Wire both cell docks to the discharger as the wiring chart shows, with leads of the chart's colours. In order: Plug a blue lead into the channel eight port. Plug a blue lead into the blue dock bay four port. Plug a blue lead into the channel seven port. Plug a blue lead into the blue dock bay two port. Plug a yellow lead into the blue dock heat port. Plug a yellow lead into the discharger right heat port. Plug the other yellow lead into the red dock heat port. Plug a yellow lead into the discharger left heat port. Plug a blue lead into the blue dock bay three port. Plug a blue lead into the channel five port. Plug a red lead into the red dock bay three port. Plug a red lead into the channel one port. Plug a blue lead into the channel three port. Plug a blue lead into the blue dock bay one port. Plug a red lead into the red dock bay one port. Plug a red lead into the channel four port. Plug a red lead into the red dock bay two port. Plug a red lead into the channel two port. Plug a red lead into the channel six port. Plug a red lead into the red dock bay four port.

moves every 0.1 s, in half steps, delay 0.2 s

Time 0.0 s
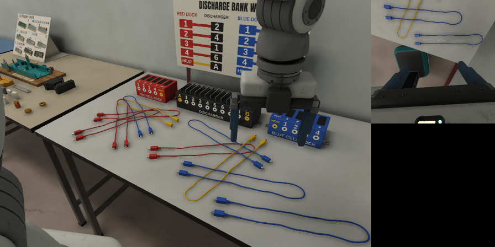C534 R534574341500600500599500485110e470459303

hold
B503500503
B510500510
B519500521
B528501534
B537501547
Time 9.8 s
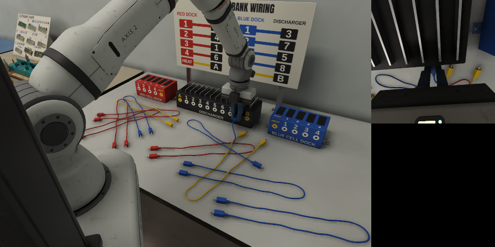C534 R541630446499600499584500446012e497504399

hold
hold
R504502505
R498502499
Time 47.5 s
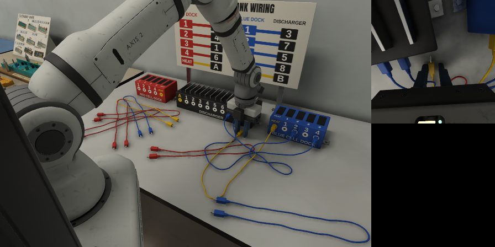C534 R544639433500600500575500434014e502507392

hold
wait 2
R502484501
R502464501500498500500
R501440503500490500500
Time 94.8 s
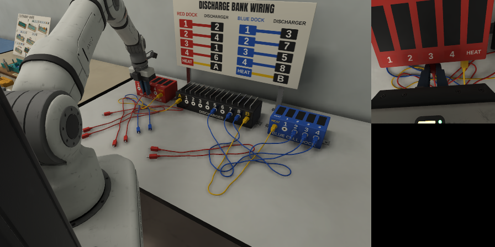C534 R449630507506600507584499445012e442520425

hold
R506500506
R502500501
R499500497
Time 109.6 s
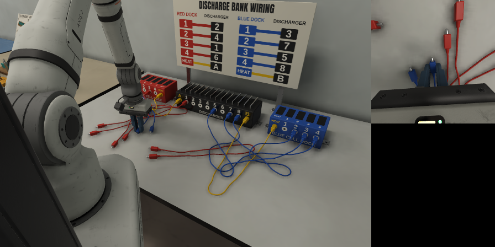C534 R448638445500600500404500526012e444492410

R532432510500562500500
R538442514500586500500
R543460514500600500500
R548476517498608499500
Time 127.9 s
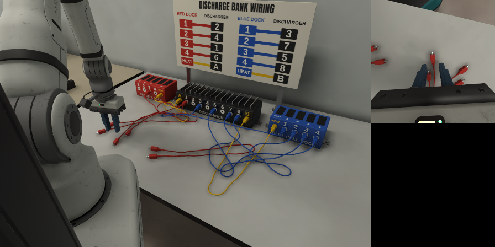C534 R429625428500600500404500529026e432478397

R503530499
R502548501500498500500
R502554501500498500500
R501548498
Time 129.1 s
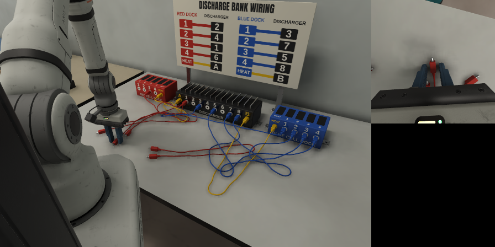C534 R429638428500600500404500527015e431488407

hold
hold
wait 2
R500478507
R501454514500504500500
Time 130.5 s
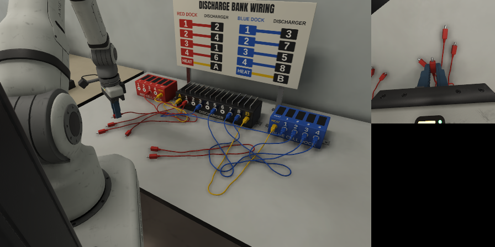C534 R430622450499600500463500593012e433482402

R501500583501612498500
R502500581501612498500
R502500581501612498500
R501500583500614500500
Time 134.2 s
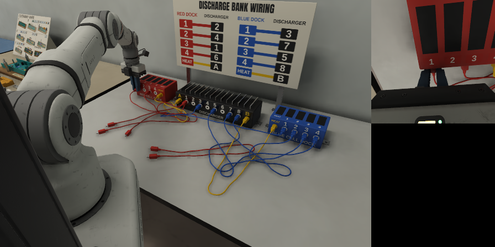C534 R435630517500600500584500445012e436539429

R499498497500500500514
hold
R499498497
hold
R498496499
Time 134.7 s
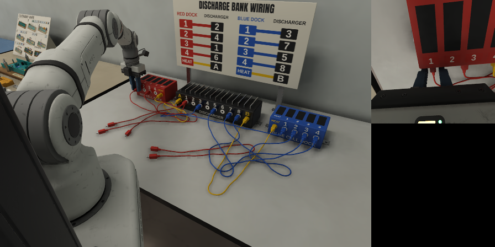C534 R435630517500600500584500446026e436538429

R498480496
R495462490
R489448472500494500500
R481450454500484500500
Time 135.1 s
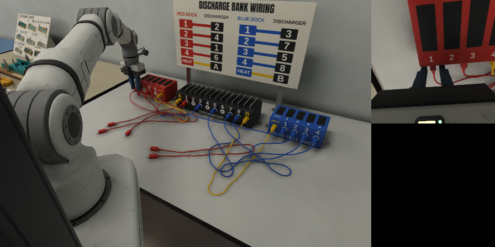C534 R434627516500600500584500445026e436534429

R476468432500454500500
R473492418500424500500
R471506412500404500500
R470506414500398500500
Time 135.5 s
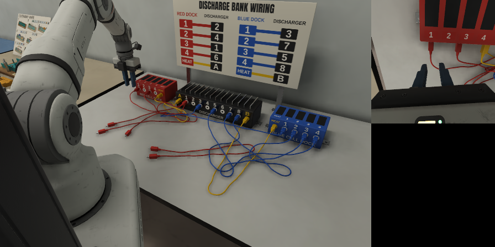C534 R430620503500600500596500473026e433514423

R470506414498396499500
R472506415498394499500
R472508415499394502500
R472508415499394502500
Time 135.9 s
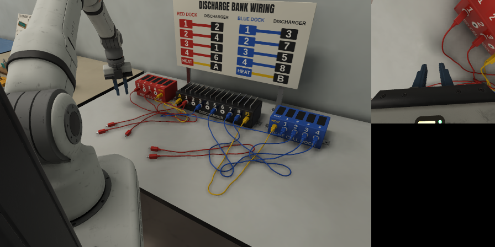C534 R424622486500600500590500543026e430501416

R474508416500396500500
R472506415500396500500
R471506417500394500500
R471506417500396500500
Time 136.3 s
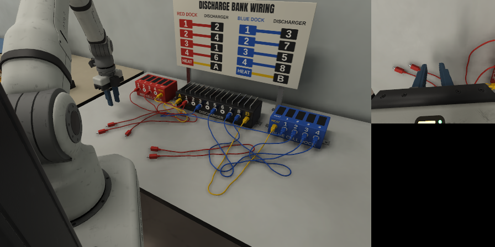C534 R418623469500600501538500593026e426492409

R472508415498402499500
R474508416498414499500
R477506430499444502500
R483504450499472502500
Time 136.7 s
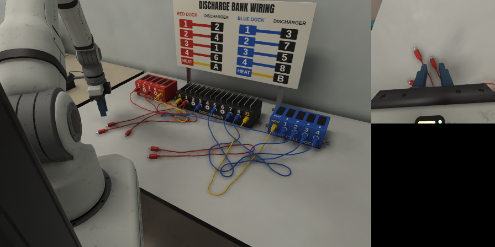C534 R413625452500600500470500596026e422486404

R490502473
hold
hold
hold
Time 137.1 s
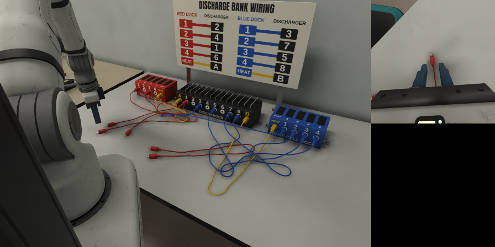C534 R410625445500600500459500591026e420484401

R504514500500498500500
R507530500
R507550500500496500500
R506556501500496500500
R504550500500496500500
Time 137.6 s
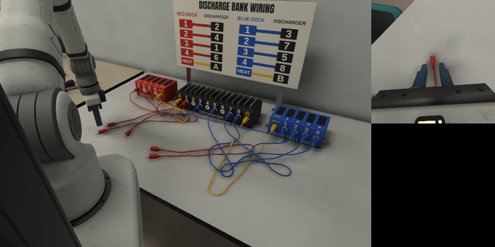C534 R411631445500600500457500590026e420488405

R502534501
R498518499
R498506499
R500500500
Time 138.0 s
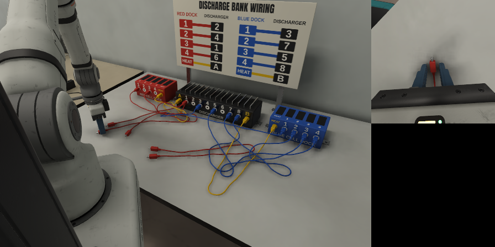C534 R412638445500600500456500590026e420494409

R501498498500500500474
hold
hold
hold
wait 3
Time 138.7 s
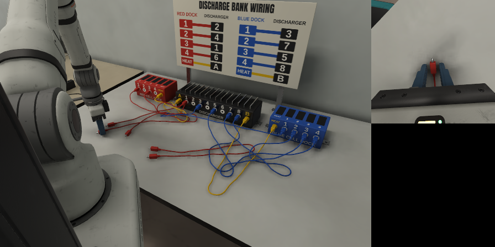C534 R412638445500600500456500590026e420494409

hold
hold
hold
hold
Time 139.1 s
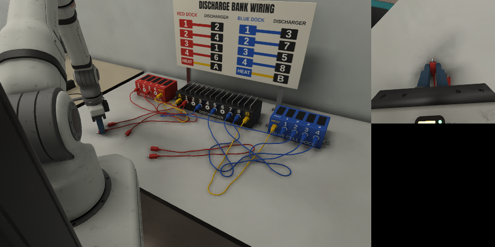C534 R412638445500600500456500590012e420494409

hold
R506478501
R515456502500502500500
R534428506500516500500
R552420506500534500500
R579434513500560500500
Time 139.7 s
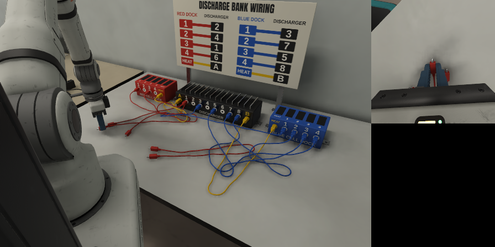C534 R415631445500600500459500591012e423488405

R602462513498584499500
R616484517498598499500
R619496516499602497500
R619498516499602497500
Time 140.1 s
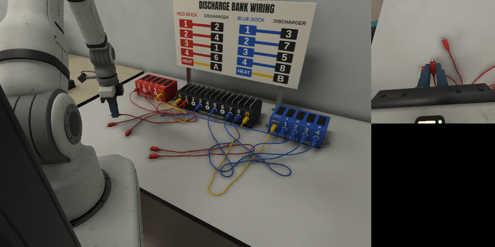C534 R434621448499600500511501599012e435482401

R618500518501602498500
R618500518500602500500
R619500516498602499500
R619500516498602499500
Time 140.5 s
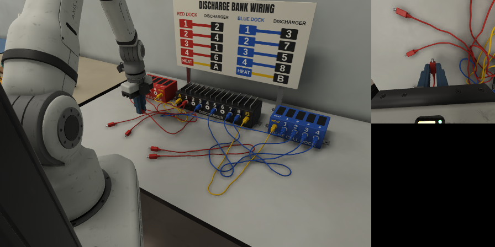C534 R457621452499600500574501567012e449484402

R619500516499602497500
R619500516499602497500
R618500518501602498500
R618502518500594500500
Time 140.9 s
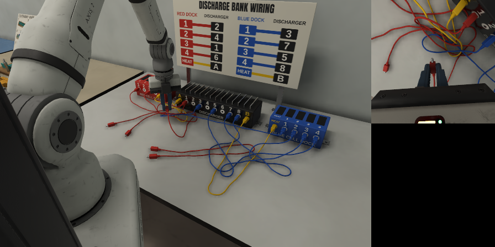C534 R482621455500600500600500502012e463488402

R614504520500580500500
R601518522499552497500
R583530522499526497500
R551538519
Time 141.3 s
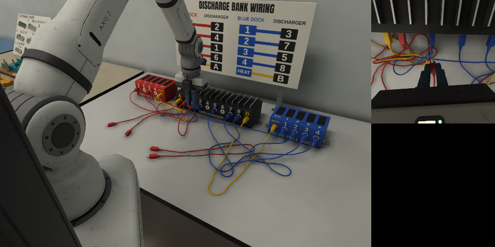C534 R504623459499600500586501449012e475495403

R524536514
R506524506
hold
hold
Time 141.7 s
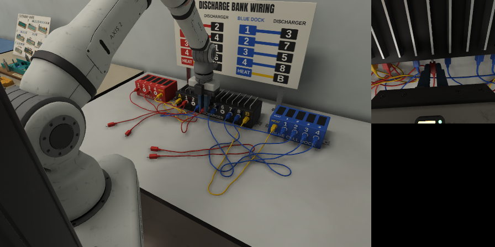C534 R511630462500600499584500446012e480503406

R500500500
hold
R501500503
R501500505
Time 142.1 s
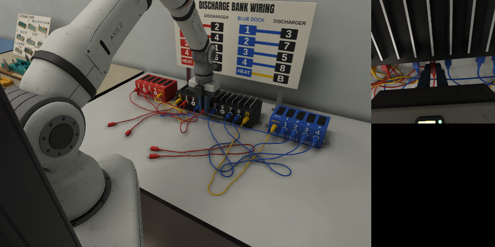C534 R512630462500600500584500446012e480503406

R502500508
R504500512
R508498514
R510498515
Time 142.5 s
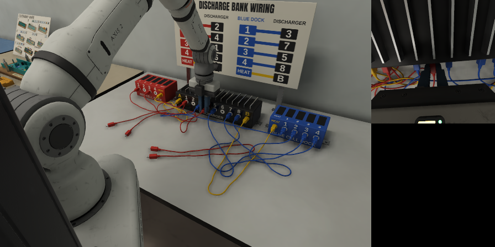C534 R512630464500600499584499446012e480504407

R512500519
R512500519503500499500
R512502519
hold
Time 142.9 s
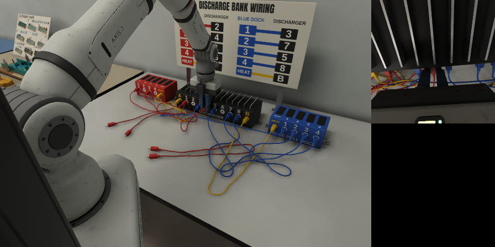C534 R513630465499600498584500446012e481506408

R504500509
R501500503
R498500499
hold
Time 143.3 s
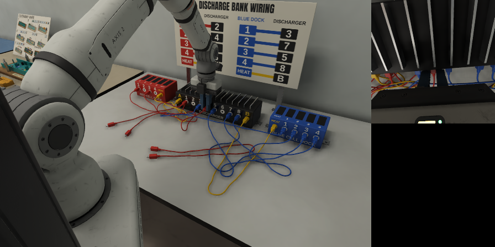C534 R513630466500600499584500446012e481506408

hold
R498500499500500500514
hold
hold
hold
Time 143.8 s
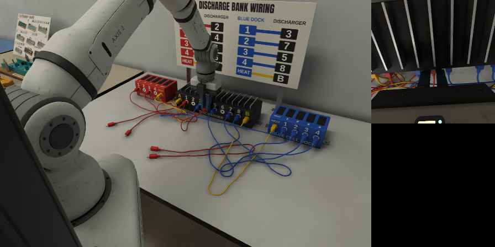C534 R513630466500600500584500445012e480506407

R499496497
R496478495
R491460492
R471448490500496500500
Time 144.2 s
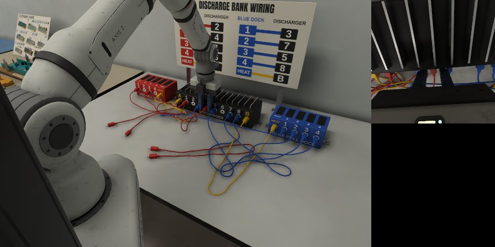C534 R513630465500600500584500446026e480504407

R444454487500486500500
R415474490500458500500
R393494491499428502500
R383506492499406502500
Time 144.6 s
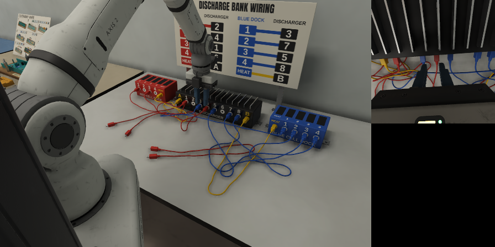C534 R505620463500600500587500451026e473495404

R381508491500396500500
R381508491502392501500
R381506491501390503500
R381506491499390502500
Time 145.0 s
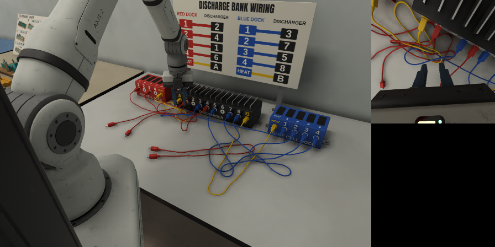C534 R479621461500600500597500525026e461490405

R381508491500392500500
R381508491500392500500
R383506492501390503500
R381506491499390502500
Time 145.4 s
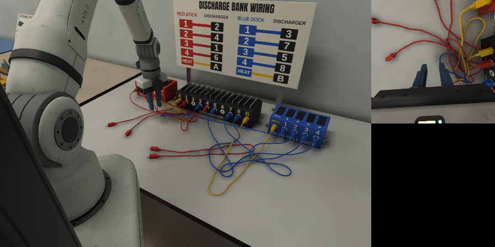C534 R458623460500600500560500580026e447488406

R381508491499394502500
R384508491500404500500
R392506493502422501500
R414504495501450503500
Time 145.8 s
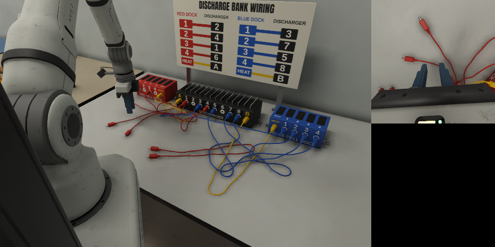C534 R434624458500600499489501599026e433488406

R439504496499476502500
R471502499
R489500498
hold
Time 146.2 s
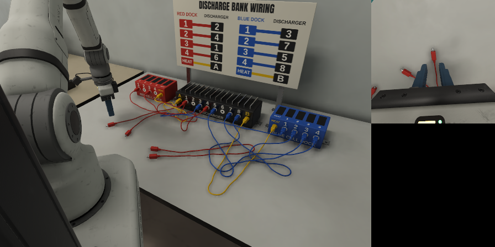C534 R418625457500600500458501591026e425488406

hold
hold
R502514501
R502530501500498500500
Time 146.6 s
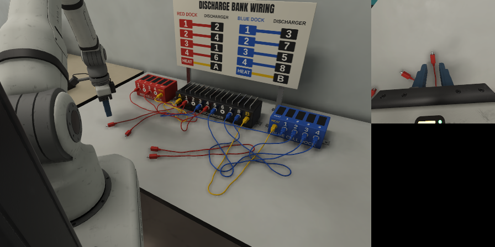C534 R418625457500600500459500591026e425488406

R502548501
R502556501502498501500
R501550498502498501500
R501536498
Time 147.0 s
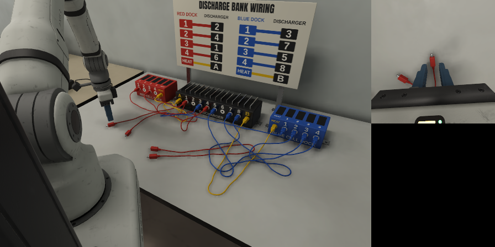C534 R418634457500600500458500591026e425494411

R500518500
hold
hold
R500498500500500500474
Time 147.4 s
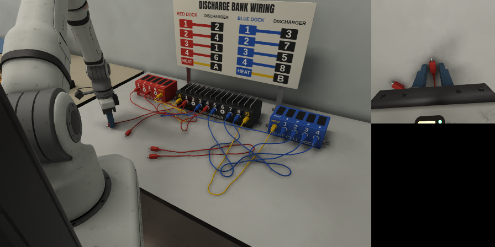C534 R418639457500600500457500590026e425497413

hold
R500500500
hold
hold
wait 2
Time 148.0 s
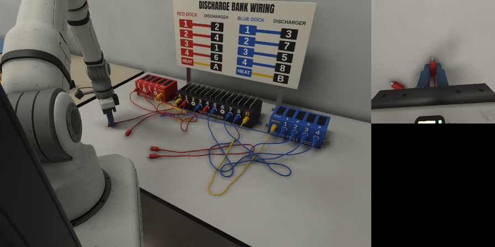C534 R418639457500600500457500590012e425497413

hold
R502480504
R505458510500504500500
R510436522500528500500
R514428532498556499500
R518438544498582499500
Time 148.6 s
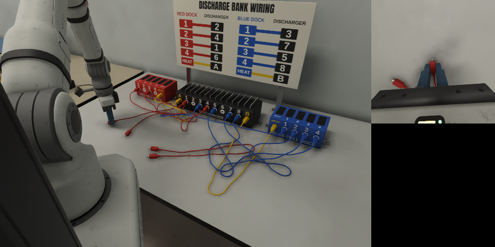C534 R419633458500600500460500591012e426493410

R523456551498598499500
R526476558500606500500
R525490562500608500500
R526498565501608498500
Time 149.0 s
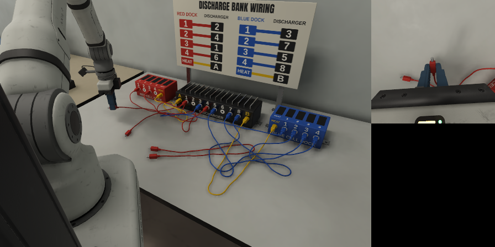C534 R423622468500600499518501598012e429492409

R528500566501608498500
R528500566500608500500
R527500563500608500500
R527502563500606500500
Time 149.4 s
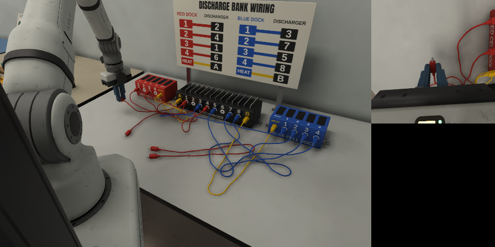C534 R428622481500600500581500559012e432499415

R526502565501606498500
R528500566501606498500
R529502569500600500500
R530516567500574500500
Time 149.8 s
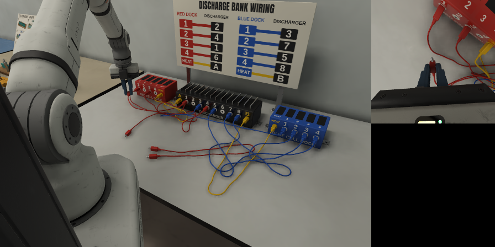C534 R434622496500600500598500479012e435508420

R528532562500542500500
R522540544
R512536523503504499500
R505522508
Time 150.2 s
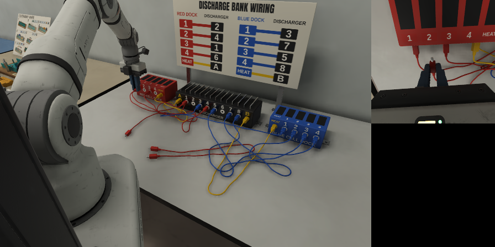C534 R439626507500600499584500446012e439524426

hold
R500500500
hold
hold
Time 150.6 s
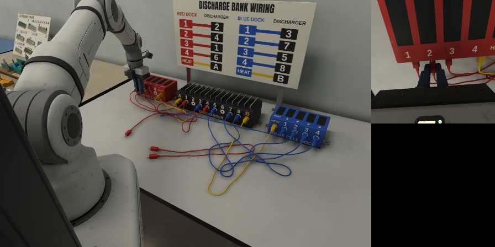C534 R440630509500600500584500446012e439527427

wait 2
R501500503
R501500505499502502500
R504500509
R507498511
R511498513
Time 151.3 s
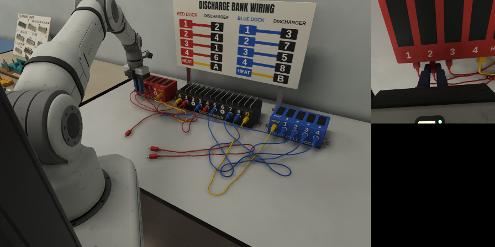C534 R440630510499600500584500445012e439528427

R511500516
R512500519
R512500519
R511500516504500498500
